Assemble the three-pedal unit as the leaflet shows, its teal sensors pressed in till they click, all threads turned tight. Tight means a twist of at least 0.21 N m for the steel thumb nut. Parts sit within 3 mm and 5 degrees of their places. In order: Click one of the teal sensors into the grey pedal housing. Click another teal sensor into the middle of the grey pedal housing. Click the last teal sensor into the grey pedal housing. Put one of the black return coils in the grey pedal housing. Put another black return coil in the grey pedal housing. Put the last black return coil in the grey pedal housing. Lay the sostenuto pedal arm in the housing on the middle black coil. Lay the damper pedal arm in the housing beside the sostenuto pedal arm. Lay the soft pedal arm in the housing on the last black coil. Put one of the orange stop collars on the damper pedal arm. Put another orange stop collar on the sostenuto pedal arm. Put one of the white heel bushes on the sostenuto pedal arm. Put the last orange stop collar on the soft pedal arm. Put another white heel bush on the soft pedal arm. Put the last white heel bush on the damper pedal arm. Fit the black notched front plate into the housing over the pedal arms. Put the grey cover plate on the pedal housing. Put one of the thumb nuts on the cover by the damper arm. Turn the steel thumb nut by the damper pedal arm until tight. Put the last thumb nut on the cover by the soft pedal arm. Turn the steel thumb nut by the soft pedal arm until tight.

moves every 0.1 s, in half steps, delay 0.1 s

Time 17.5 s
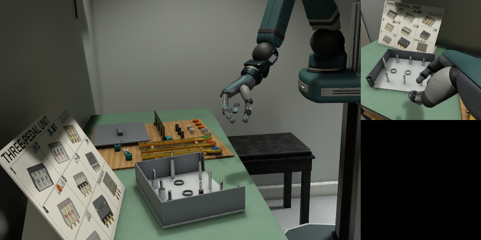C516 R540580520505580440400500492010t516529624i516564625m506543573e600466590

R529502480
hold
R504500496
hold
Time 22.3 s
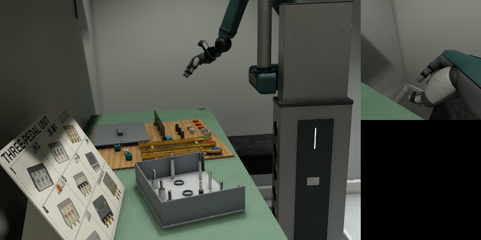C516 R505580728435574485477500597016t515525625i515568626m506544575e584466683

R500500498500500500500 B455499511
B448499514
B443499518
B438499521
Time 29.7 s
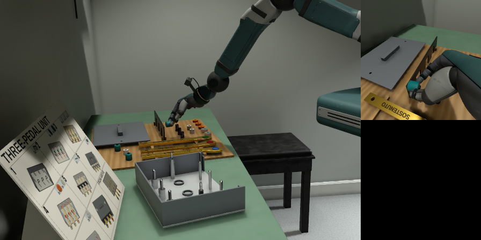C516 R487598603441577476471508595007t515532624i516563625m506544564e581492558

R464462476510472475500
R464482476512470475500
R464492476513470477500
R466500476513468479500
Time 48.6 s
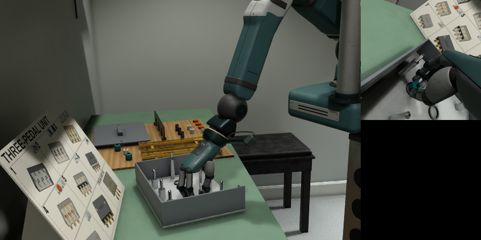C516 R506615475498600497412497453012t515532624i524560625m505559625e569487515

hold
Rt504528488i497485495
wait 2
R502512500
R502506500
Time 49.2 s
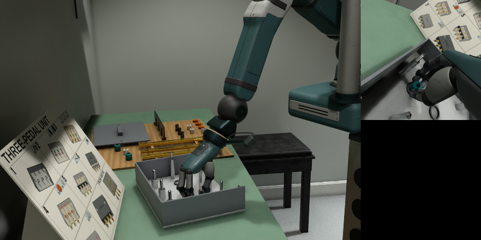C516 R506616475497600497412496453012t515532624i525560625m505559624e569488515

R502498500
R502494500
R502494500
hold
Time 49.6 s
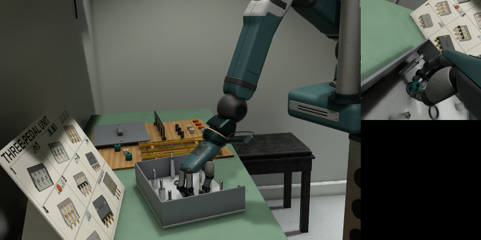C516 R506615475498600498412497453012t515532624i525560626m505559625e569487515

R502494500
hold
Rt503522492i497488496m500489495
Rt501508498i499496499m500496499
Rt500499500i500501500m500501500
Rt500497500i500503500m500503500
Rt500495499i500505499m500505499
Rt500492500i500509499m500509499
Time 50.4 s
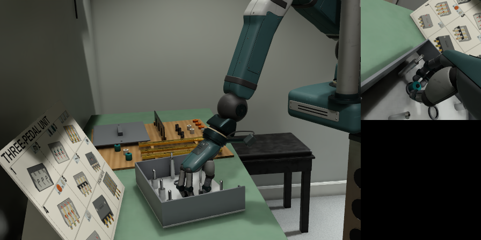C516 R506615475498600498412497453018t515530624i524563626m505562626e569487515

Rt500495501i500507500m501508500
Ri500503500m501504500
Ri499500500
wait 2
R496470504
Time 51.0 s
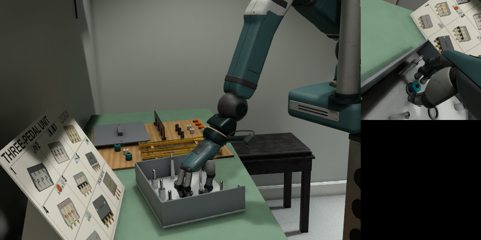C516 R506615475498600498412497453031t514524625i524570625m506570625e569487515

R493440512500502500500
R484422531500508500500
R473422552500512498500t501498500i500502500m500502500
R461434571502516498500
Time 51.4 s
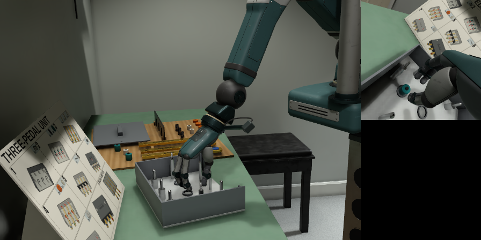C516 R505605478498600498411497455031t515524625i524570625m506570625e573480519

R451452585502518498500
R448472594502520500500
R444484598500522500500
R445494602500522500500
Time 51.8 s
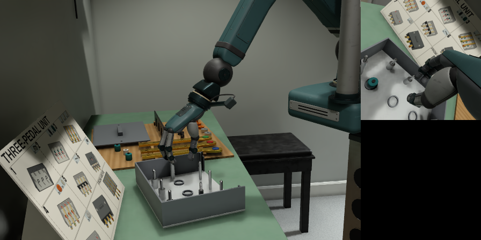C516 R494594496498600498405498468034t515522625i524572625m506572625e574475530

R445500602502520500500
R445504602502520500500
R445504602502520500500
R447504602502520500500
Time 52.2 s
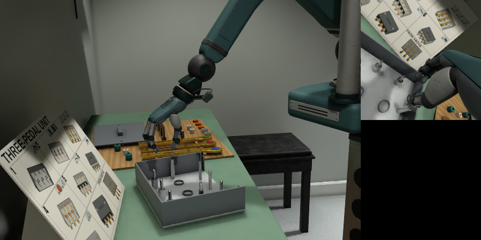C516 R483594516499600499402499482034t515522625i524572625m506572625e569478538

R447504602502518500500
R445504602502518500500
R447504602500518500500
R447504602500518500500
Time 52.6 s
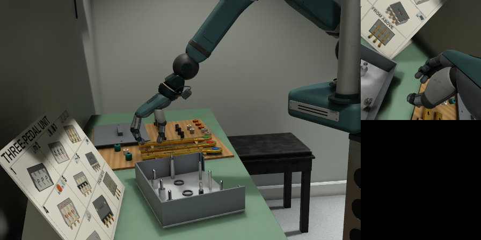C516 R472595535499600500400499495035t515522625i524572625m506572625e564483546

R447504602500516500500
R446506600502516500500
R448510596502514500500
R461524575500510500500
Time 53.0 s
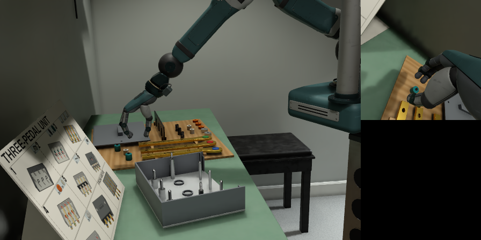C516 R462596553500600500400500506035t515522625i524572625m506572625e560488552

R475534552500508502500
R490526527
hold
hold
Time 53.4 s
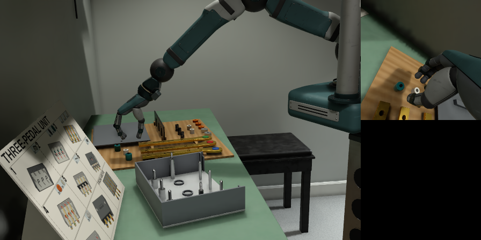C516 R456601564500600500401500512035t515522625i524572625m506572625e555496557

hold
R500500500
hold
R498510496
R493526488500498500500
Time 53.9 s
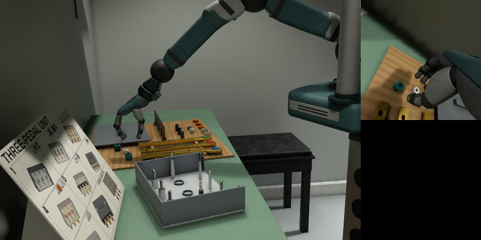C516 R456601564500600500401500512035t515522625i524572625m506572625e555496557

R487542481500496500500
R487552479500496500500
R489552485
R495546492500498500500
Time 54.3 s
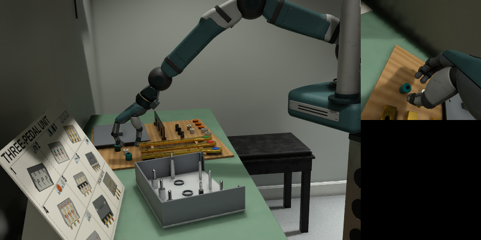C516 R453610561500600500400500509035t515522625i524572625m506572625e551504555

R498530496
R500514498
hold
hold
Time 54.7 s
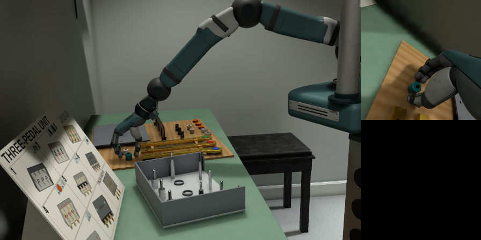C516 R453616560500600500400500509035t515522625i524572625m506572625e550507555

Rt500507500i500495500m500496500
hold
Ri500495500m500496500
Rt500505500i500495500m500496500
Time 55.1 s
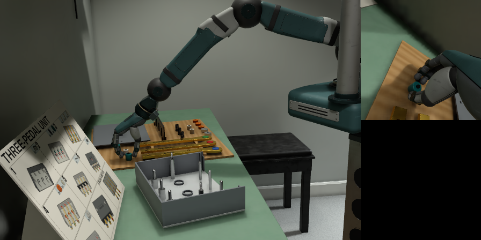C516 R453616560500600500400500509024t515528625i524567625m506568625e550507555

Rt500505500i500495500m500496500
Rt500505500i500495500m500496500
Rt500505500i500495500m500495500
Rt500500499i500500499
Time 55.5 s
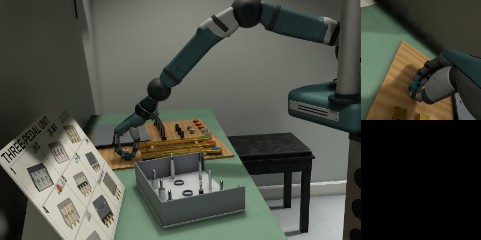C516 R453615560500600500400500509017t515532625i524563626m506564625e550507555

Rt500507498i499496499m500498499
Rt502520493i499491497m500494497
Rt503529489i498486496m500490495
Ri498486495m500489495
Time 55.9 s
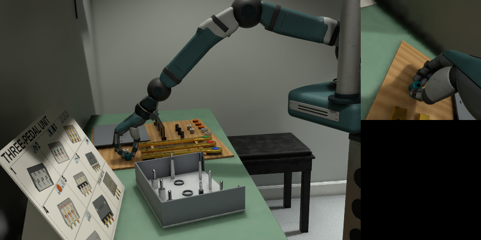C516 R453616560500600500400500509014t515533624i524562625m506563625e550507555

Ri497485495m499488495
Rt503526489
Rt503527488m499487494
Ri497485494
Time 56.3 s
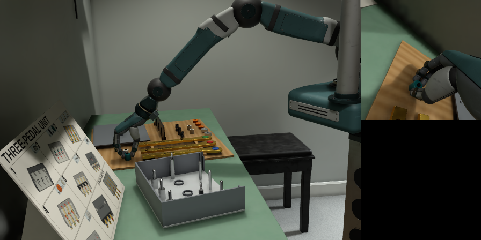C516 R453616560500600500400500509013t515535624i524562626m505562625e550507555

Rt503528488i497484494
R502486500i497483494
R502462500t504529487m500487493
R515448481500498500500
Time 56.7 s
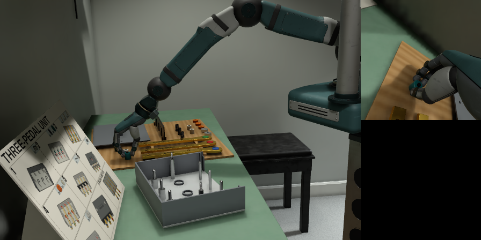C516 R453614560500600500400500509012t515535624i524562626m505562625e550506555

R537450447500492500500
R555460420500486500500
R562466408500484500500
R566472405500484498500
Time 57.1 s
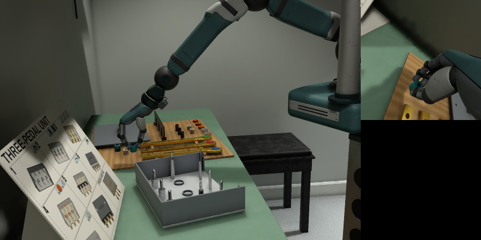C516 R462604547499600500400499501012t515535624i524562626m505562624e557492549

R566474403500484498500
R566474403500482498500
R566474401500482498500
R566474401500482498500
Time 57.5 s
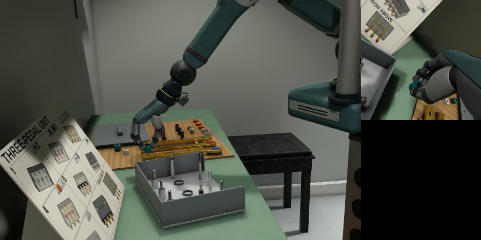C516 R474599530500600501400500490012t515535624i524562626m505562624e563484543

R566476401500480498500
R568482401500480500500
R568492399500478500500
R562504406500480498500
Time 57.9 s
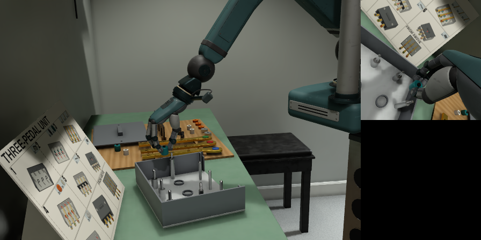C516 R489595509499600501403499474012t515535624i524562626m505562624e573476534

R555520418500482498500i496483493m501487494
R544534433500486500500
R535550448500488500500
R524560462
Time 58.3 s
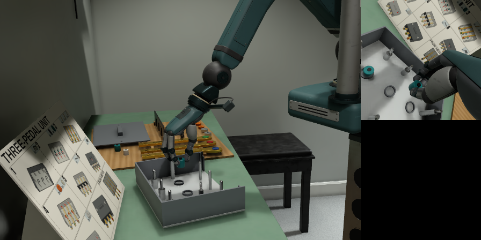C516 R499601495500600501407500464013t515535624i523562626m506562625e573477527

R515564477500496500500
R507550489
R504526496500500500500
hold
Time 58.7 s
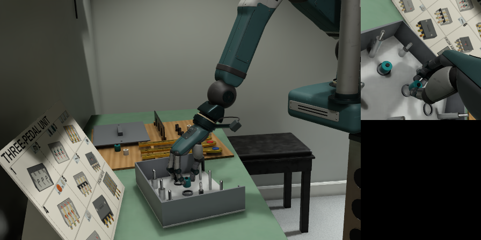C516 R501611492500600501408500462013t515535624i523562626m506562625e569483524

hold
hold
R504508500496502504500
R506516502492506507500
R506520502
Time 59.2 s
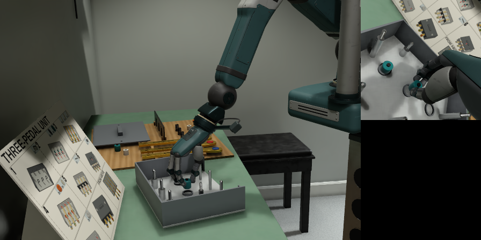C516 R501611492499600500407499463013t515535624i523562626m506562625e568483524

R502518502498502502500
R500510500
hold
hold
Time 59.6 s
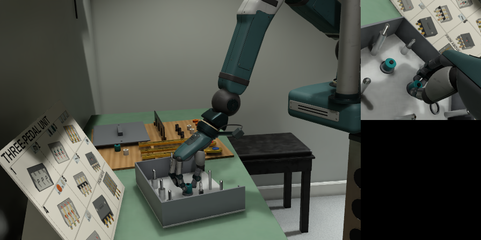C516 R501614492497600497407496465013t515535624i523562626m506562625e567485523

R500494500
R500486500
hold
R500494500
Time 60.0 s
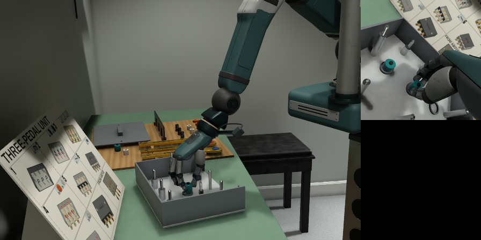C516 R501613492497600497407496464013t515535624i523562626m506562625e568484523

hold
Rt503528487i498482493
hold
R500502502
R498504502
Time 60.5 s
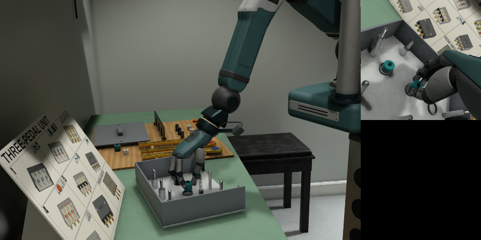C516 R501613492497600497407496464013t515535624i524562625m506562625e568484523

R498510502
R500514500
hold
hold
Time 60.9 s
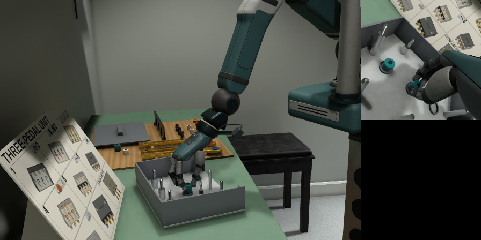C516 R501615492497600497407496465013t515535624i525562625m506562625e567485523

hold
R502506500
R502514500
R500516500
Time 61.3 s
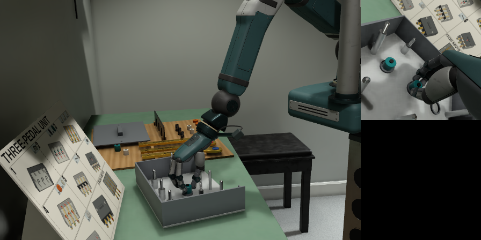C516 R501616492496600497407496465012t515535624i525561625m506562624e566486523

R502520500500500500500
R502520500
Rt504530487i497485495
R502518500
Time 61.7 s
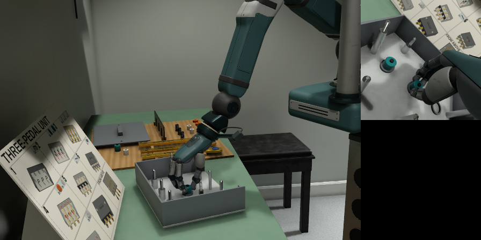C516 R501616492496600497407495465012t515535624i525561625m506562624e566487523

hold
R502516500
R502504500
R502494500
R502492500
hold
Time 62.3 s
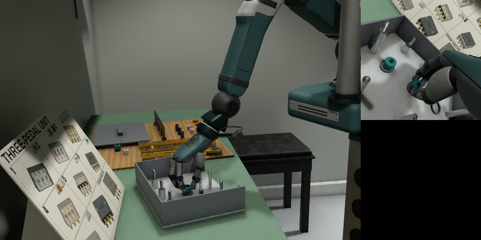C516 R501616492497600497407496465012t515535624i525562626m506563625e566486523

hold
Rt503522491i497488495m499489495
Rt501508498i499496499m500496499
Rt500499500i500501500m500501500
Rt500497500i500503500m501503500
Rt500496500i500505500m500505500
Rt500490500i499507500m500508500
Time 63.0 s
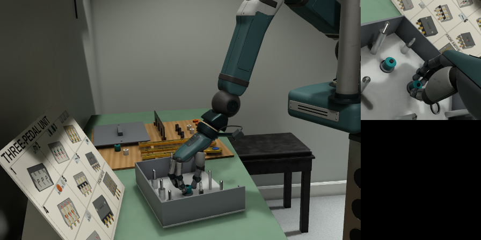C516 R501615492497600497407496465017t515533624i525564626m506565625e566486523

Rt500492500i499505500
Ri499502500m500501500
Rm500497500
Rm500497500
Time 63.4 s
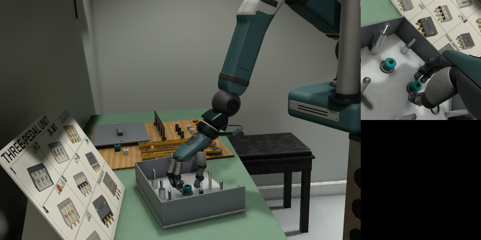C516 R501615492496600497407496465032t515525624i524570626m506572625e567486523

hold
hold
R496468504
R491436515500502500500t501498501i500501500m500502500
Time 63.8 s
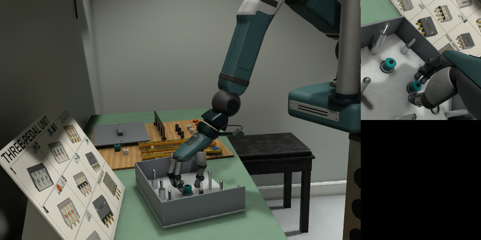C516 R501613493497600497407496465031t515524624i524570626m506569625e567484524

R478416535500508500500
R468422558500514500500t500499500
R453440579500518498500
R444460594502520498500
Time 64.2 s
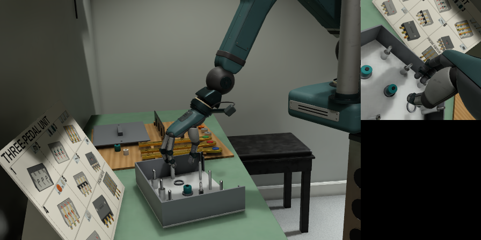C516 R495598503496600497404496473034t515523624i524571626m506571625e573476531

R439480602502520498500
R439492604502520498500
R439502606500522500500
R439506606500520500500
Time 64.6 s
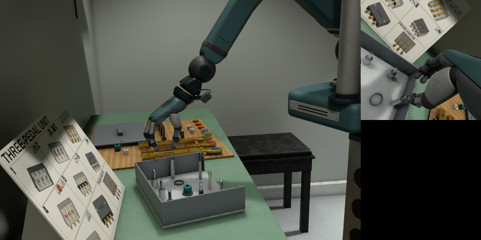C516 R484595520498600499401498485034t515523624i524571626m506571625e571476537

R439510606502520500500
R441510606502518500500
R441510606502518500500
R441510606500518500500
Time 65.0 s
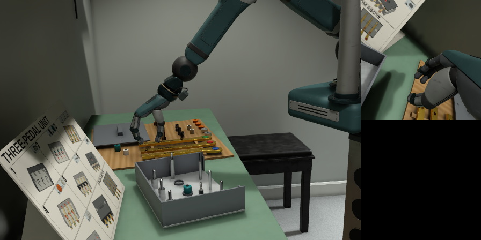C516 R471597541498600499400498499034t515523624i524571626m506571625e565482546

R439510604500518500500
R439510604500516500500
R439508606502514500500
R441508604502514500500
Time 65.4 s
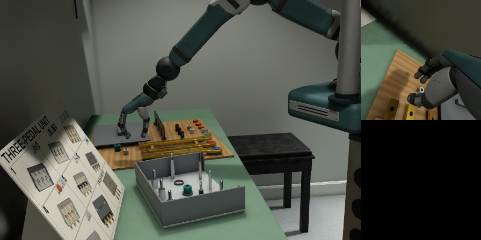C516 R459599562499600499401499511034t515523624i524571626m506571625e558491554

R443508602500514500500
R444510598500512500500
R455508581500510500500
R468506560500506500500
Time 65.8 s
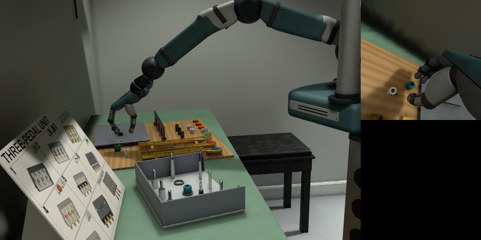C516 R446601583501600500402501521034t515523624i524571626m506571625e551507565

R484502531
R495500512
R500498504500500502500
hold
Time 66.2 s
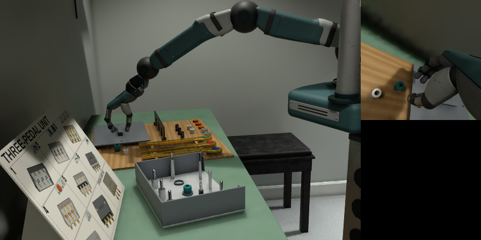C516 R444601587500600500403500522034t515523624i524571626m506571625e550511566

R500502500
R493516492
R487534485500498500500
R483548483500496500500
